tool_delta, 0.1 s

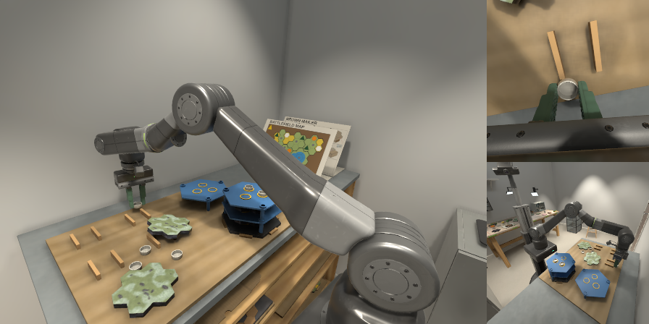R -348 406 710, 0 100 0, -75 0 -66, 27. Base. Camera 458, 2 32 95, 100 -5 0

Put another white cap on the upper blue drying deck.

R527476469500500500498 B500500500
